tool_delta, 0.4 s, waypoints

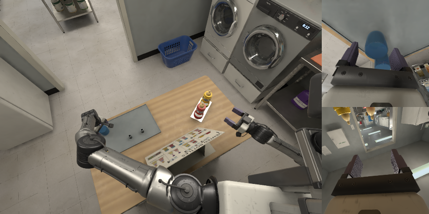R 361 759 368, -72 5 69, -69 0 -73, 74. L -433 928 368, 0 100 0, -40 0 -92, 80. Base. Camera 1002, -3 87 49, 100 4 0

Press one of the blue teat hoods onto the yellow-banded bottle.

R500500500 L501500548500500499500 B500500500
